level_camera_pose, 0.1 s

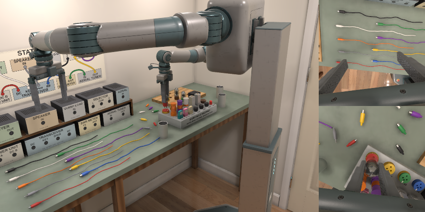R 14 621 1642, 0 100 0, 40 0 91, 32. L -467 435 1156, 0 100 0, 51 0 86, 128. Base. Camera 1577, -1 37 93, 100 3 0
R504655660500600500540500591032 L383609539500600500551500586128 B500500500

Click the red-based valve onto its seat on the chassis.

R504657661500600500540500591001
